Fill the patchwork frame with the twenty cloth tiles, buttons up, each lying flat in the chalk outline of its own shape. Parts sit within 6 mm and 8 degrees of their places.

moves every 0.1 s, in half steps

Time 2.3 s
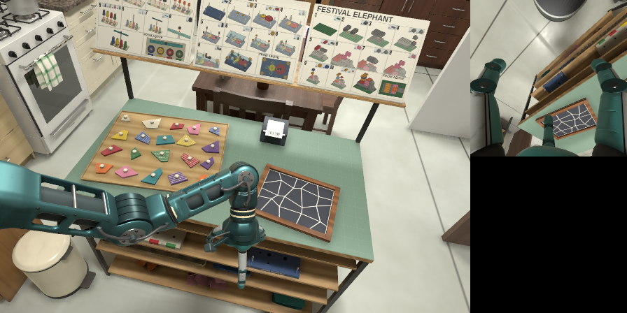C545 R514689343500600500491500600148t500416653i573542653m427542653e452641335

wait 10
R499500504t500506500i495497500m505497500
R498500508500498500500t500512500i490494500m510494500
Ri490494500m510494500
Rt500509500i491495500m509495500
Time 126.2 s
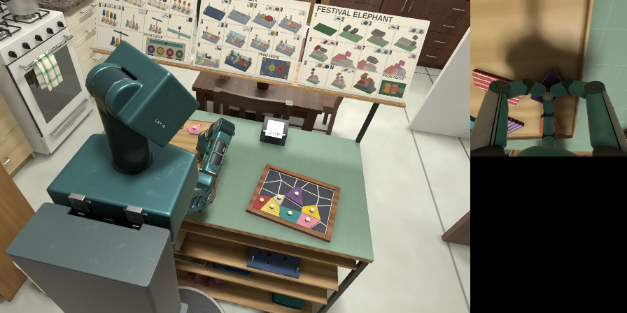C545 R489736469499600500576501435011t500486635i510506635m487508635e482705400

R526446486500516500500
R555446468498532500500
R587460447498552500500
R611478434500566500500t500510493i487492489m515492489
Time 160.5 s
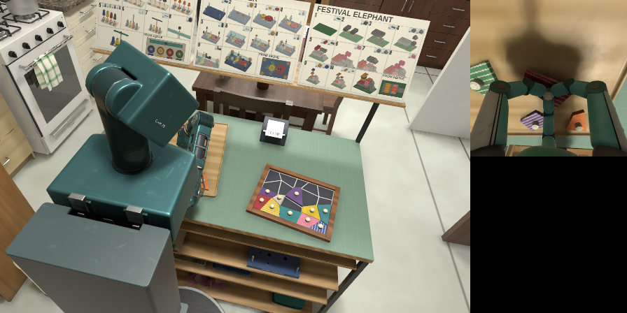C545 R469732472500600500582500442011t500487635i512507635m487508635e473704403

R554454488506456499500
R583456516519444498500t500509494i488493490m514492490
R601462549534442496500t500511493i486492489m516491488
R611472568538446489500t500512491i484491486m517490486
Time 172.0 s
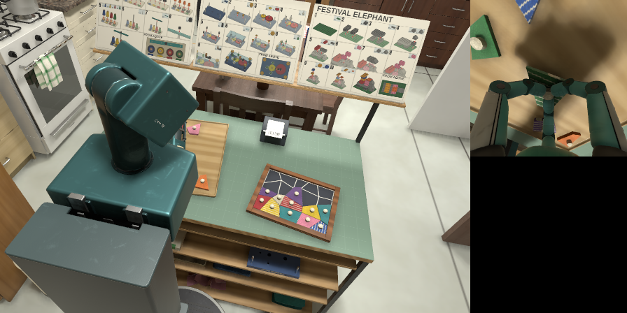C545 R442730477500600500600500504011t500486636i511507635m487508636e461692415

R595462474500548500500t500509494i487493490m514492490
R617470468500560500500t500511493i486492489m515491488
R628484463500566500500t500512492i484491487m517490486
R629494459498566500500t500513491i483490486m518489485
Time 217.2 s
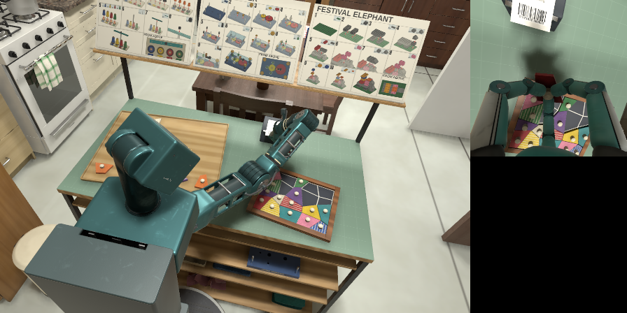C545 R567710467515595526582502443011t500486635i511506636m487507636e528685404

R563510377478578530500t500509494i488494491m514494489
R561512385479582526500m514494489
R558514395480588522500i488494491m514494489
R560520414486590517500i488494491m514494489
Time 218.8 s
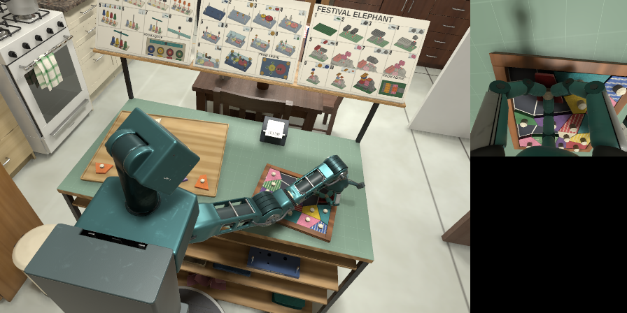C545 R606732424500600500427500432011t500486635i511506636m487507636e537697384

Ri488494491m515495489
Ri488494491m515495489
Ri488494491m515495489
Ri488494491m515495489
Ri488494491m515495489
Ri488494491m515495489
Ri488494491m515495489
R498500500i488494491m515495489
R498506500500496500500i488494491m515495489
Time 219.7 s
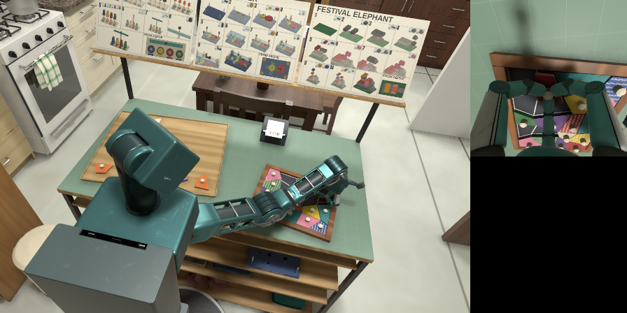C545 R606733424500600500427500432011t500486635i511506636m487507636e537697384

R500512500i488494491m515495489
R502514500498496500500i488494491m515495489
R500516500i488494491m515495489
R500514500i488494491m515495489
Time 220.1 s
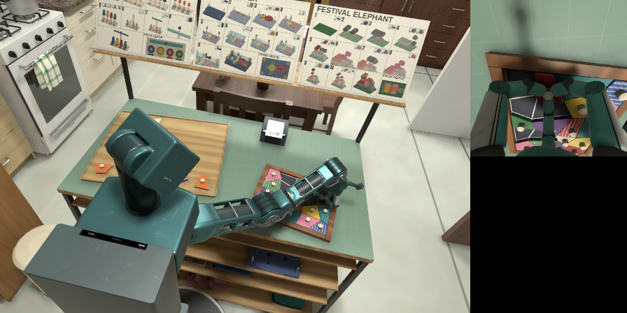C545 R606735424500600499429499430011t500486635i511506636m487507636e537698384

R500514500t500507496i491495494m512496492
Rt500502499i497498498m504499498
Rt500499500i501500500m499500500
Rt500499500
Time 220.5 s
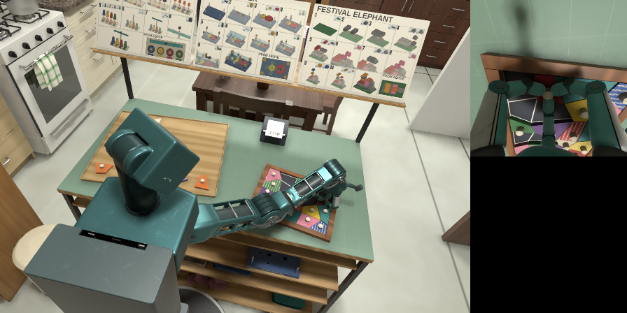C545 R606737424500600499429500430014t500484636i512507636m486508636e537698384

Rt500498500i501501500m499501500
Rt500498500i502501500m498501500
Rt500497500i503502500m497502500
Rt500497500
Ri502501500m497502500
Rt500498499
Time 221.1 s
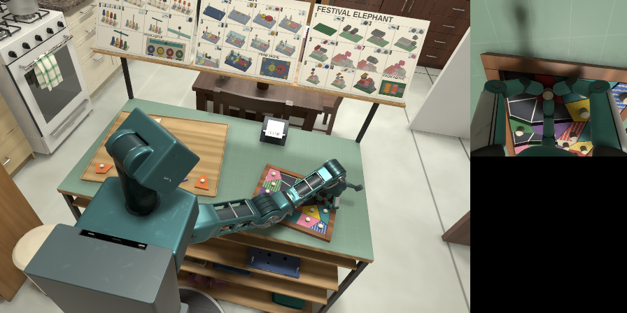C545 R606737424500600499429500430020t500481636i515509636m484510636e537699384

R500498500
R500486500t500500499m500500501
R496472501t500498500i504502500m498501500
R482464506502496500500t500498501
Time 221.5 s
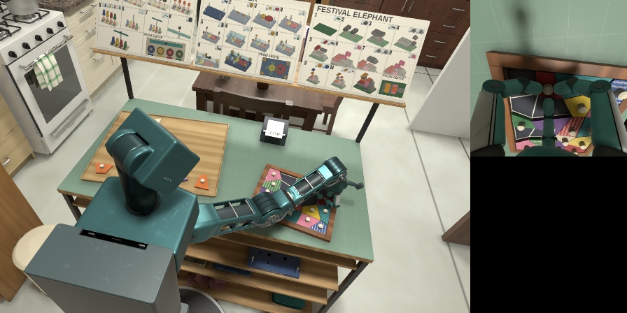C545 R605733424500600499429500430024t500479635i517510636m482511636e537698384

R461466515502492500500i504502500
R431470529500484500500
R406472541500478500500t500499501m500500501
R386478553500474502500
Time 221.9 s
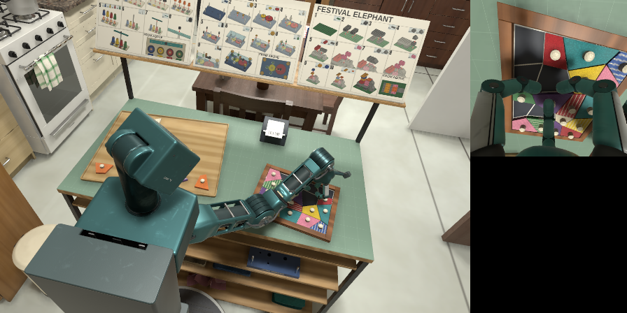C545 R590727430501600501438501422029t500478636i520511636m480511636e532704387

R379482559500472502500
R382488572498468501500
R389494584498468501500
R395498594500468502500
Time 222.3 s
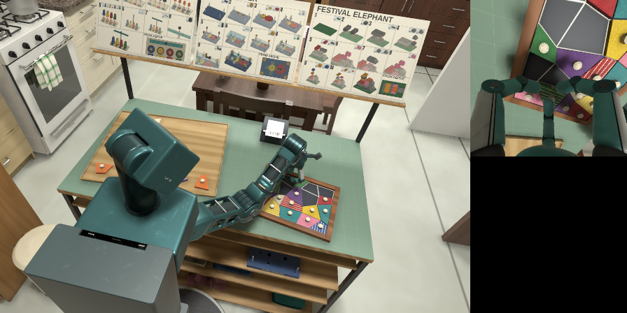C545 R567725445501600500456500410029t500477637i520511636m481511637e522711396

R397500594500468502500
R394500592500470502500
R391500587500472502500
R388500580502474500500
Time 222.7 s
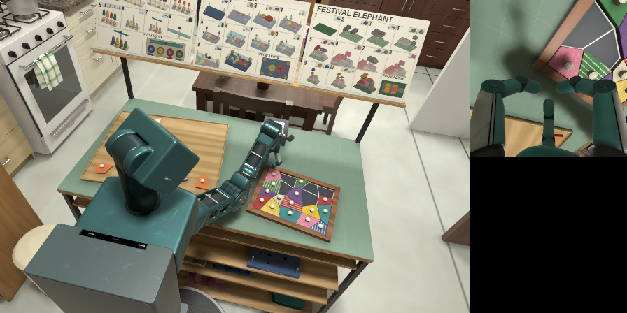C545 R545725464500600499476499403029t500477637i520511636m481511637e511711407

R385500575502474500500
R380500570502474500500
R375500565500474502500
R373500556500474502500
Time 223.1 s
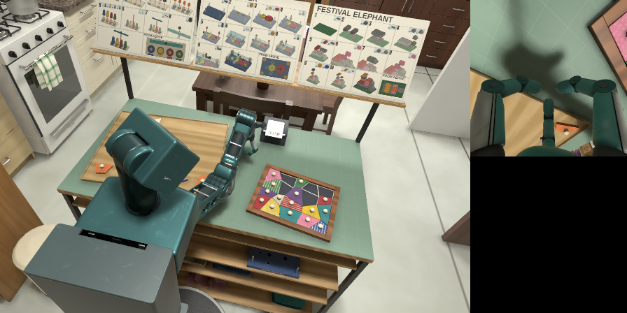C545 R520725478500600499495499400029t500477637i520511636m481511637e499711415

R371498549500474500500
R368498542502474500500
R367500538502474500500
R367500532500474502500
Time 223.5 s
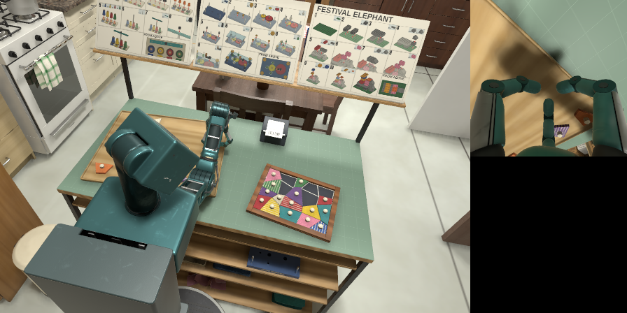C545 R493725487501600500513500401029t500477637i520511636m481511637e484711420

R364500525500474502500
R362500516500472500500
R362500508500472500500
R363500504500470500500
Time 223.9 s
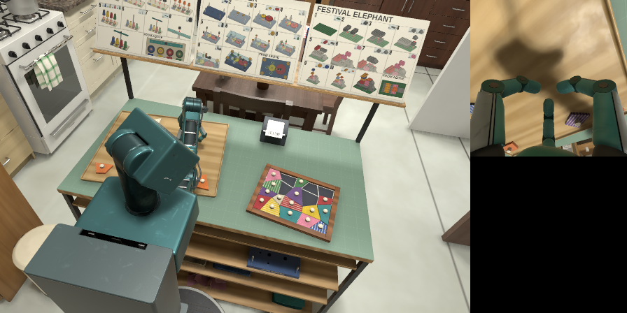C545 R464725490501600499533499405029t500477637i520511636m481511637e469711423

R363500506501470502500
R364502519501470502500
R365506531500470502500
R368512542500470500500
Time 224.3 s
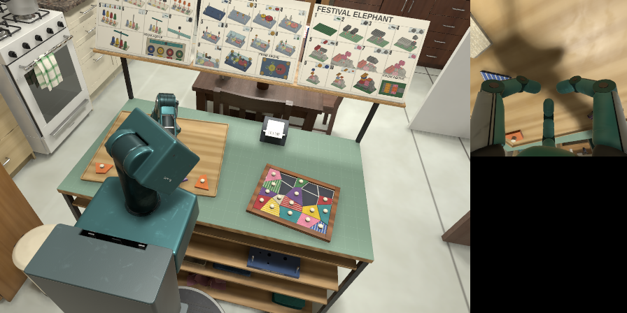C545 R436726494500600499552499415029t500477637i520511636m481511637e455707425

R376518546500472500500
R393518544502476500500
R415518537501480502500
R447518524503486503500
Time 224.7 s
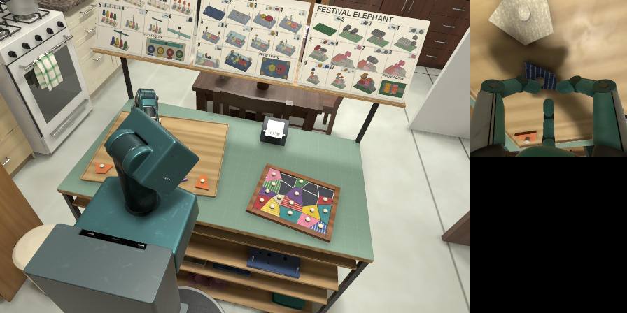C545 R415730502501600499566499425029t500477637i520511636m481511637e444693428

R474516514
R492510506502498500500
R499504504
hold
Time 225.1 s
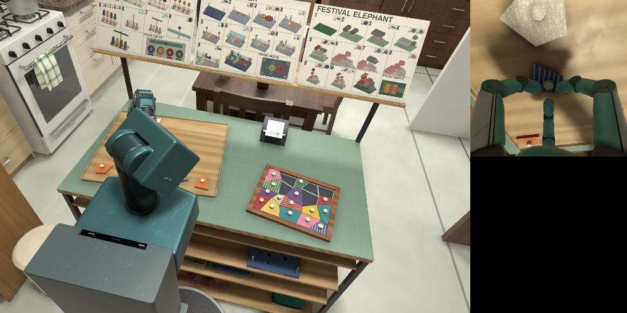C545 R413732503500600500567499426029t500477637i520511636m481511637e442690429

hold
hold
hold
R501514502
R503526505
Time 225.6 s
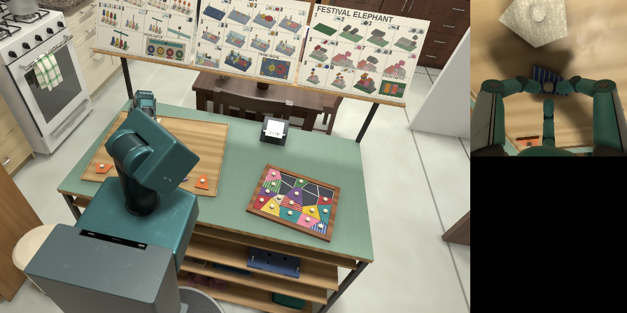C545 R413734504500600500567500426029t500477637i520511636m481511637e442690428

R503530503
R501520502t500503500i498499501m503498500
R500510500t500505500i496498501m505497500
Rt500505500i496498500
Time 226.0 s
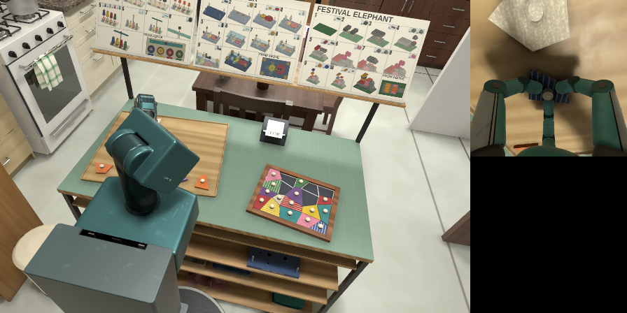C545 R414737504500600500567500426023t500481637i518510637m484510637e442691428

Rt500504500i495497500m505497500
Rt500504500i495497500m505497500
Rt500504500m505497500
Rt500499500i495497500m501500500
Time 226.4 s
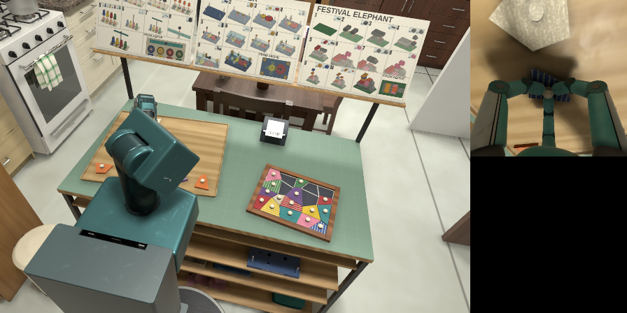C545 R414737504500600500567500426014t500484637i513508637m487507638e442691428

Rt500502498i496498497m504498497
Rt500508494i489494491m511493491
Rt500513491i484491486m518490485
R500496500t500510494i488493490m514492489
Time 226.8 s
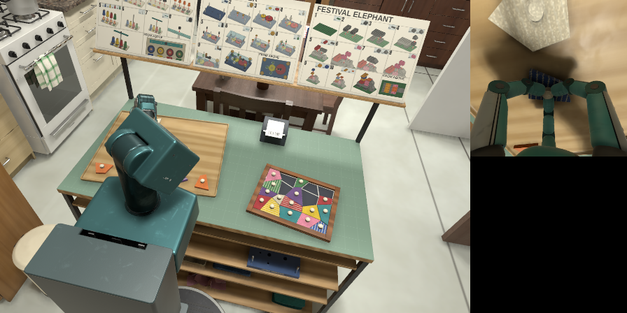C545 R414737504500600500567500426011t500485635i511507636m488507636e442691428

R500480500t500509494
R504458499500498500500
R525440492500486500500
R549430483500472500500
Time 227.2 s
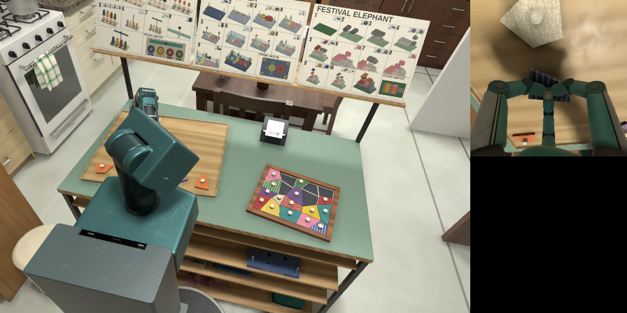C545 R417728503500600500572500430011t500485635i511507636m488507636e443690429

R580426474500454500500t500510494i487492490m514491489
R603424467500442500500t500511493i485491488m516490487
R621436467502434500500t500512491i484490486m517489485
R629452476506430501500t500513491i483490485m518489484
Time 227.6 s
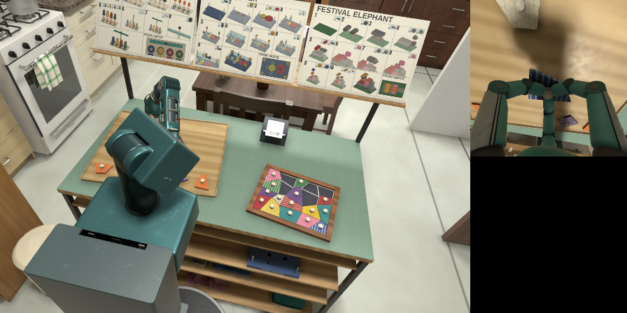C545 R434715498500600502591501459011t500485635i511507636m488507636e456689431

R636470500518432502500m518489484
R636480527530438503500m518489484
R633486544538448497500
R631488552542456489500t500511492i485491487m516490486
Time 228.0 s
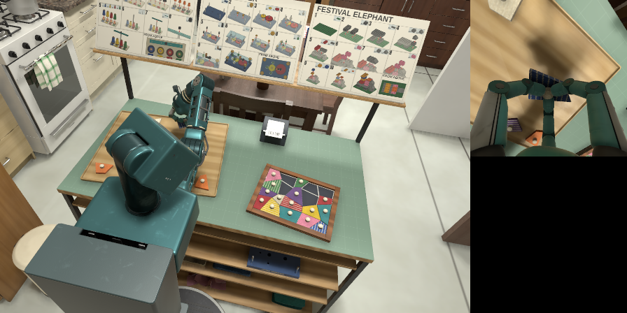C545 R465710504496597524600503506011t500485635i511507636m488507636e475685432

R630490550542462479500t500510494i487492489m515491488
R631492546539462468500t500509495i488493491m513492490
R631494536535460457500t500510494i486492489m515491488
R633494528529458447500i487492490m514491489
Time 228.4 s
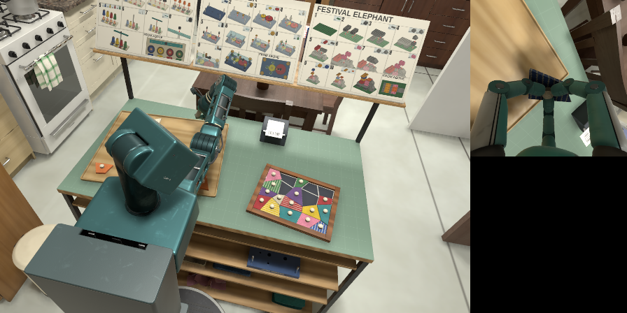C545 R492709513507587549592475531011t500485636i511507636m488507636e487678431

R634496516523452440500t500511493i486491488m515490487
R632496507514446435500t500512492i484490486m517489485
R628498492504442433500t500513491i483490485m518489484
R622498480496438431500m518489484
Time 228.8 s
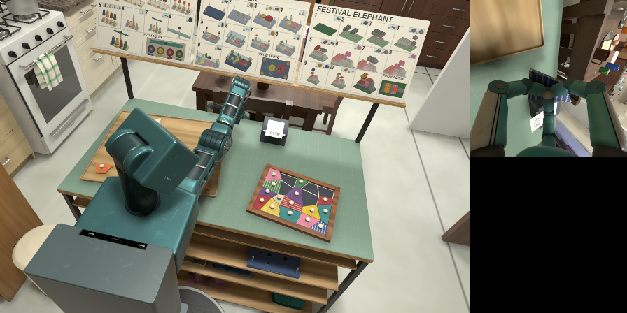C545 R517708514520577561561441554011t500485635i511507636m489507636e494672429

R615498468485436433500m518489484
R609498456474436436500
R605498441464436444500
R598502425454438450500
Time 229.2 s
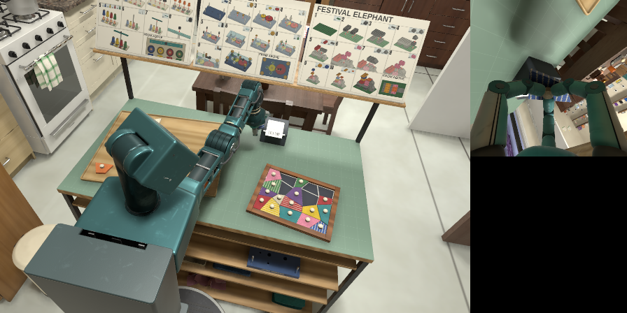C545 R542708503525578558495441581011t500485635i511507636m489507636e500671427

R594502409446440458500
R588506398442444469500
R580510390440450484500
R569518383442456494500m518488484
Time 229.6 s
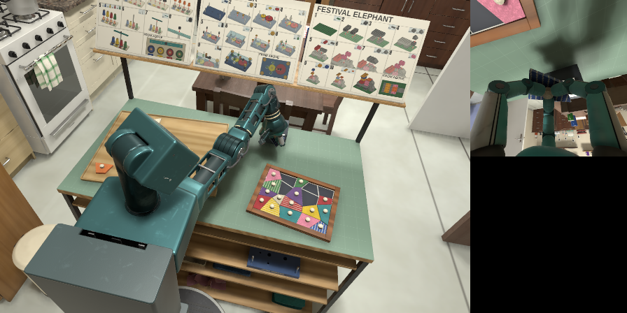C545 R558709484522590537457475587011t500485635i511507636m489507636e507671423

R553534381447464508500m518488484
R540554384453470517500m518488484
R531566396462476522500m518488484
R527570414471478520500m518488484
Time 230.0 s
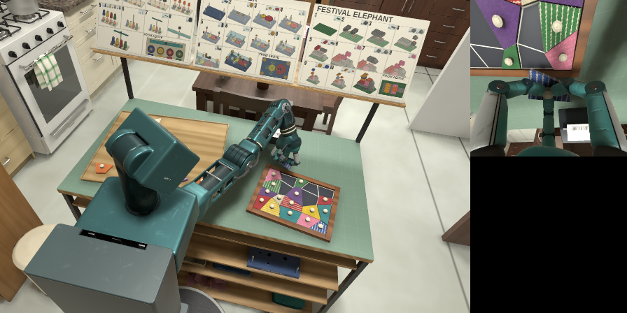C545 R568721458505600506437498578011t500485635i511507636m489507636e515678417

R531564440480478514500m518488484
R535556465490478506500t500509494i487492489m514490488
R525540483498486501500i487492490m513490489
R510528494500494500500t500509495i488492491m512491490
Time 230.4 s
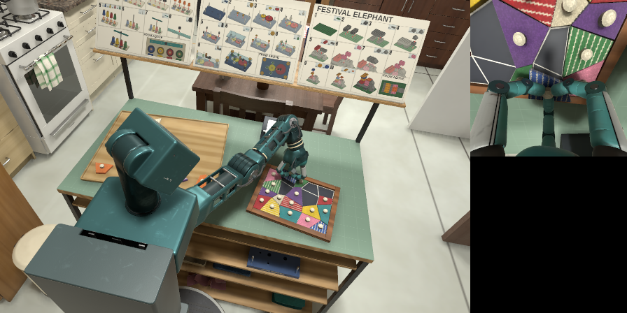C545 R573731451500600500428500570011t500485635i511507636m489507636e519684413

R502512500i488492491m512491490
Ri488492491m512491490
Ri488492490m512491489
Ri488492490m512491489
Ri488492490m512491489
Ri488492490m512491489
Ri488492490m512490489
Ri488492490m512490489
Ri488492490m512490489
Ri488492490m512490489
R500502500i488492490m512490489
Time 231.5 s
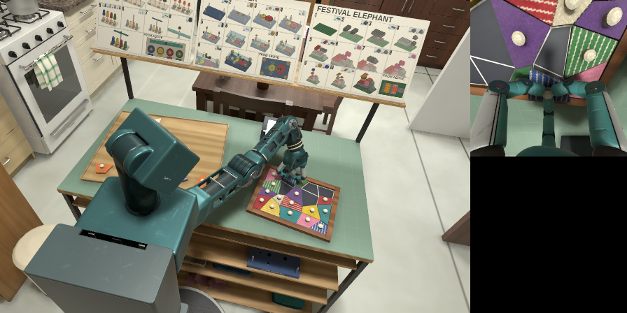C545 R573732451500600500428500570011t500485636i511507636m489507636e518685413

R500506502500502500500i488492490m512490489
R498512501500506500500i488492490m512490489
R498514501i488492490m512490489
R500516502i488492490m512490489
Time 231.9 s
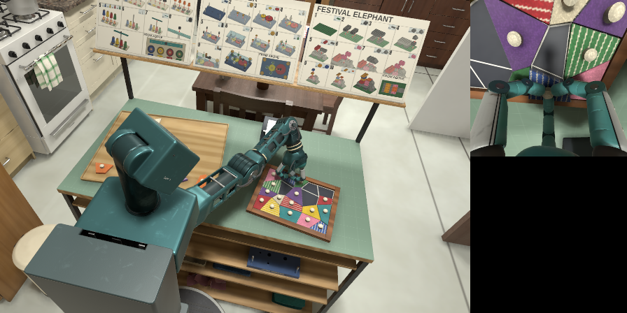C545 R573734451500600500430500571011t500485636i511507636m489507636e518684413

R500516500i488492490m512490489
R500514500t500507496i491494493m509492493
Rt500502499i497498498m503497498
Rt500499500i501500500m499500500
